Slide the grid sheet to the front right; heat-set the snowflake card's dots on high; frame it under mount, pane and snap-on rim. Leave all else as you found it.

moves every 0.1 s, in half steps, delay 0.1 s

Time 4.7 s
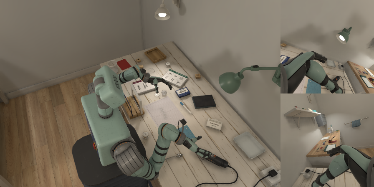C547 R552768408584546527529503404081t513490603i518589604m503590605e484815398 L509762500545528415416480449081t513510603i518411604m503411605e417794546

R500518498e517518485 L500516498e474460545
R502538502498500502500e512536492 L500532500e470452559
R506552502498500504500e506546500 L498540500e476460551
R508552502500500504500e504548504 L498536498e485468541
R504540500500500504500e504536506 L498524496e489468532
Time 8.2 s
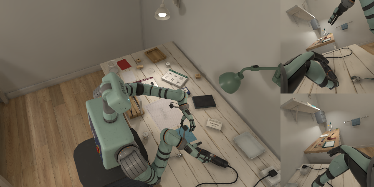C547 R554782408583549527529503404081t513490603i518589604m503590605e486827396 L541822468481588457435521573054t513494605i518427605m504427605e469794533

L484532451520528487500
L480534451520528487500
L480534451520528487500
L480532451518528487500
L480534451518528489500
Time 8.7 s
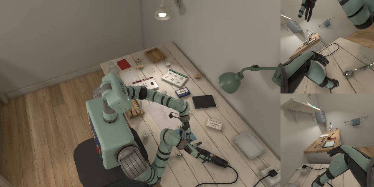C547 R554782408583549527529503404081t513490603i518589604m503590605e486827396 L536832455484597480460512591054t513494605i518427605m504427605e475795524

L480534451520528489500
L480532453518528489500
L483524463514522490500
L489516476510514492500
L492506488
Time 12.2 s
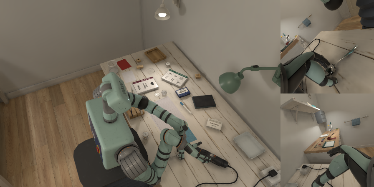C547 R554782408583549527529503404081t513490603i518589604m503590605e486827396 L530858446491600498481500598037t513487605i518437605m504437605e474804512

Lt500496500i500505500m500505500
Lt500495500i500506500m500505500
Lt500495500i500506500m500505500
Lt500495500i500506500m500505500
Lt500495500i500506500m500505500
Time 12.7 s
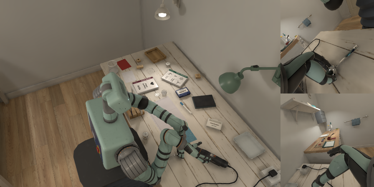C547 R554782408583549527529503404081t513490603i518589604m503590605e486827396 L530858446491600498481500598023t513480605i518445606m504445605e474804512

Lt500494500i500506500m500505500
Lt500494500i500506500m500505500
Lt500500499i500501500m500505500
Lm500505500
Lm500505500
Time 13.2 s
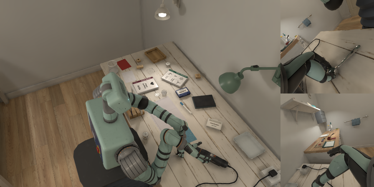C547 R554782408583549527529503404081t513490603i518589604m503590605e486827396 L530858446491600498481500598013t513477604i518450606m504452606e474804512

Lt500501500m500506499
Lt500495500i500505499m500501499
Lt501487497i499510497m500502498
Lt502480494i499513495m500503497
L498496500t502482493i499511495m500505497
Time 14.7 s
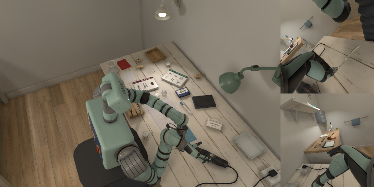C547 R554782408583549527529503404081t513490603i518589604m503590605e486827396 L530840446492600498481500598000t513468603i515457604m504459604e477796518

hold
hold
L497498524
L494498552502500500500
L493498578506500500500
L493500596506500502500
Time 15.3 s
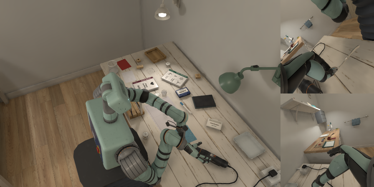C547 R554783408583549527529503404081t513490603i518589604m503590605e486827396 L530840453492600499481499598000t513468603i515457604m504459604e474795524

L493500602506500502500i502512494
L493500602508500502500
L493498602508500502500e471490543
L493498602508500502500
L493500602508500502500
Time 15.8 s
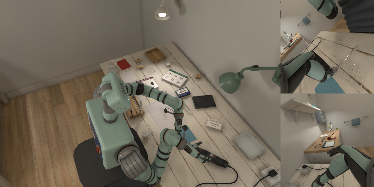C547 R554782408583549527529503404081t513490603i518589604m503590605e486827396 L528841482490599505481493598000t513469603i514458604m504459604e466792538

L493500602508500502500
L493500602508502502500t500485494i502512495
L493498602508500502500
L493500602508500500500
L493500600508500500500
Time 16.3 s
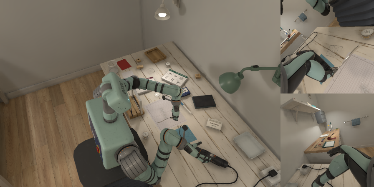C547 R554782409583549527529503404081t513490603i518589604m503590605e486827396 L526842512489599512481486597000t513468603i515457604m504459604e459787547

L493504592506500502500
L493512584506500502500
L491522574508500500500
L492528564506500500500
L492534556506500500500
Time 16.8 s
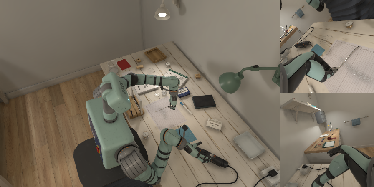C547 R554782409583549527529503404081t513490603i518589604m503590605e486827396 L524846536488598517482481596000t513469603i515458604m504459604e457786549

L492538546506500500500
L493534530
L496528514
L498518504
L500510498502500500500t499485494i502513494m500506497
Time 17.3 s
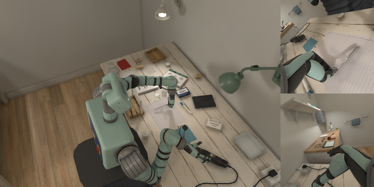C547 R554782409583549527529503404081t513490603i518589604m503590605e486827396 L523856546487597519482479596000t513469603i515458604m504459604e459789546

hold
hold
L498496498
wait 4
L500494496
hold
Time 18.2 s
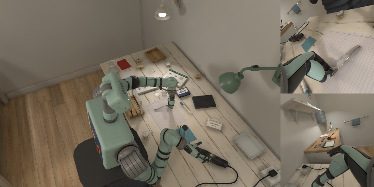C547 R554782409583549527529503404081t513490603i518589604m503590605e486827396 L523857546487597520482478596000t513469603i515458604m505459604e459789545

hold
hold
Lt500489496i501510495m499505497
Lt500497499i501503499m500501499
L498496496t500501500i500499500m500499500
Lt500501500i500499500m501498500
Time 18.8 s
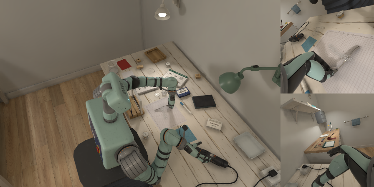C547 R554782409583549527529503404081t513490603i518589604m503590605e486827396 L523857545487597520482478596000t513470603i515457604m504458604e459789545

L500494496t500499500m501500500
L500494494t500500499i500499500m500499500
L500494494t500503500i500497500m500497500
L500496494t500511500i500488500m500487500
L500496494t500506501i500493501m500492501
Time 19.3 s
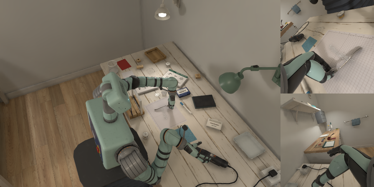C547 R554782409583549527529503404081t513490603i518589604m503590605e486827396 L524856544487597520482478596005t512472603i515455604m504455605e459789545

Lt500508501i502490501m500490501
L498494496t500510501i502488501m499489501
Lt500508501m499490500
Lt500503500i501493500
hold
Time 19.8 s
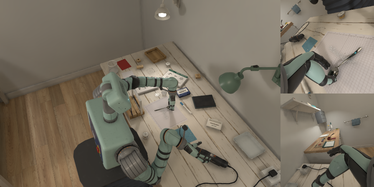C547 R554782409583549527529503404081t513490603i518589604m503590605e486827396 L524856544487597520482478596035t512486605i517438606m504438606e459789545

Li501499500
hold
L498492498
L500472494
L502452492
L502444490
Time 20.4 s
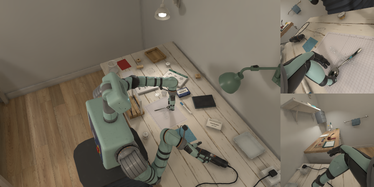C547 R554782409583549527529503404081t513490603i518589604m503590605e486827396 L524852543487597520482478596036t512485604i518436606m503437605e458787547

L500450490
L500470492
hold
hold
hold
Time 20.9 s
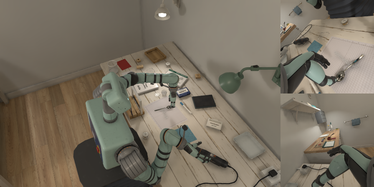C547 R554782409583549527529503404081t513490603i518589604m503590605e486827396 L525845542487597520482478596036t512485604i518436606m503437605e458785549

L498496498
L496490492498492500500t500502500i500498500m500498500
L495484482494482500500m500497500
L495480474490474500500t500505500i500495500m500495500
L493476470488468500500t500502500i500498500m500498500
L491476468488466500500t500507500i500494500m500494500
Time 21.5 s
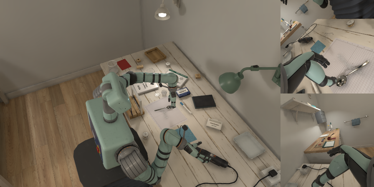C547 R554782409583549527529503404081t513490603i518589604m503590605e486827396 L524842538485598512467483593042t512488604i518433606m503433606e453785552

L491476468486464500500t500502500i500498500m500498500
L493474468486464500500t500507500i500494500m500494500
L491474468486466500500t501502500i500498500m500498500
L491476468486466500500t501507500i500493500m500493500
L491476468486464500500t500503500i500498500m500498500
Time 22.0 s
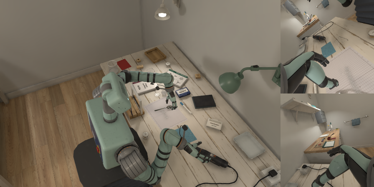C547 R554782409583549527529503404081t513490603i518589604m503590605e486827396 L522835528484599495437494578054t513494604i518427606m503427606e443785556

L491478466486464500500t500507500i500493500m500493500
L491482468486466500500t500503500i500498500m500497500
L491486468486466500500t500508500i500493500m500493500
L491488466486464500500t500503500i500497500m500497500
L491490466488464500500t500507499i500493499m500492499
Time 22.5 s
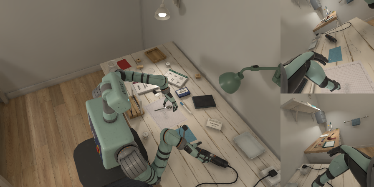C547 R554782409583549527529503404081t513490603i518589604m503590605e486827396 L520831519489597478415502552071t513503605i518419606m503419606e434785559

L489492468488466500500t500507498i500493498m500492499
L489496468486466500500t500507499m500493500
L491498466486466500500
L491500466486466500500
L491504466488464500500
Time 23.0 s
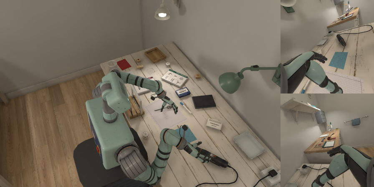C547 R554782409583549527529503404081t513490603i518589604m503590605e486827396 L518830510499593464402507520081t513511603i518411604m503410605e427788558

L489508466488464500500
L489510464488466500500
L489514466488466500500
L489516466486464500500
L491516464486464500500
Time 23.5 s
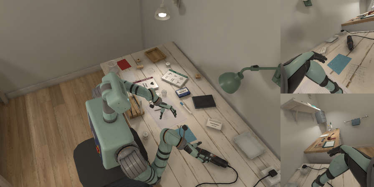C547 R554782409583549527529503404081t513490603i518589604m503590605e486827396 L516834501513588454401507486081t513511603i518411604m503410605e421801551

L491516464488464500500
L489516466488464500500
L489518466488464500500
L491518466488464500500
L491516464488466500500
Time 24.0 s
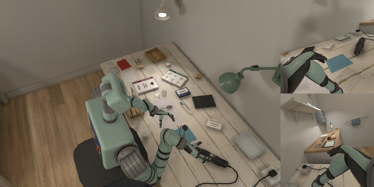C547 R554782409583549527529503404081t513490603i518589604m503590605e486827396 L514839491530582451412503452081t513511603i518411604m503410606e414819531

L491512470492474500500
L493508480496482500500
L496504490498490500500
hold
hold
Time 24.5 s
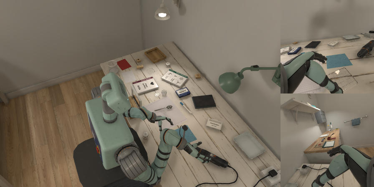C547 R554782408583549527529503404081t513490603i518589604m503590605e486827396 L513842486539579453423500436081t513511603i518411604m503410606e411825519

hold
hold
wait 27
L502510490
L509526482
L513538474500500498500
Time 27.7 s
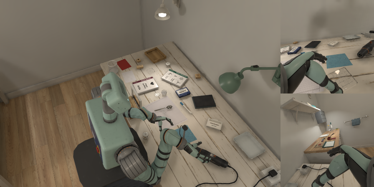C547 R554782409583549527529503404081t513490603i518589604m503590605e486827396 L513844485539579453423500437081t513511603i518411604m503410606e411826518

L515546468
L513544472
L511534480e512504488
L506522488
L504514492
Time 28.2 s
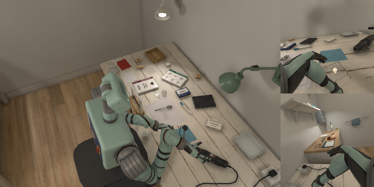C547 R554782408583549527529503404081t513490603i518589604m503590605e486827396 L517855478539579453423500437081t513511603i518411604m503410606e414828513

hold
hold
Lt500493502i500507502m500503500
Lt500490502i500510502m500505500
Lt500492501i500508501
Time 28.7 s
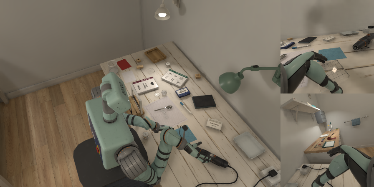C547 R554782408583549527529503404081t513490603i518589604m503590605e486827396 L518857478539579452423500437078t513506605i518417605m503413605e414828512

Lt500495500i500504500m500504500
Lt500497500i500503500m500504500
Lt500497500i500504500m500504500
Lt500496500i500504500m500505500
Li500504500m500505500
Lt500501500i500504500m500499500
